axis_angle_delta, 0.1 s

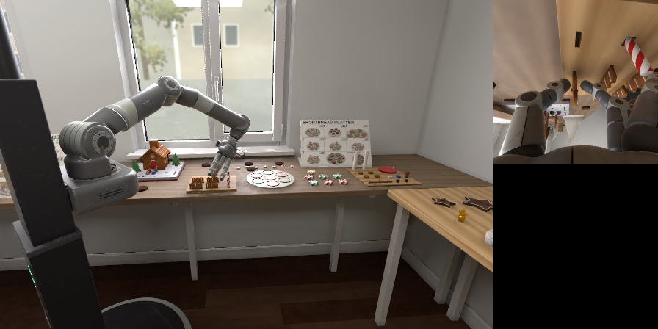R 635 69 54, -40 31 -86, -68 -73 6, 18, tips 0 -22 176, 30 124 158, 0 19 178, -30 116 165. Base. Camera -187 -871 505, 71 62 -32, 66 -76 -1

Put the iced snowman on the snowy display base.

position: 0.0 0.0 0.0; rotation: -0.61 -0.78 -0.09 0.1; gripper: 1.6; thumb: 0.0 0.3 0.0; index: 0.0 0.1 -0.1; middle: 0.0 -0.2 0.0; ring: 0.0 0.7 -0.6
base: 0.0 0.0 0.0
